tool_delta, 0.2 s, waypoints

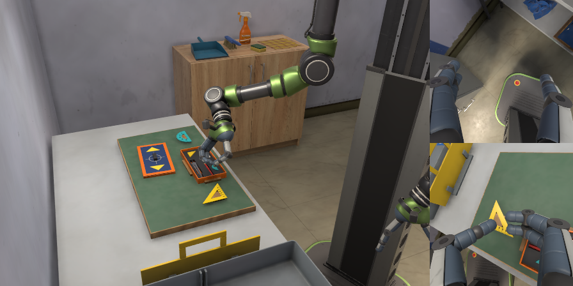R -13 674 1022, -31 74 -59, -71 24 67, 13, tips 0 -16 130, 12 14 131, -12 14 131. L 530 782 748, -9 88 -47, -84 19 51, 126, tips 0 75 145, 12 -74 147, -12 -74 147. Camera 1555, 0 50 87, 100 0 0

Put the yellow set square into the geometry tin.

R493490530502466468499t500500500i500499500m500500500 L500500500
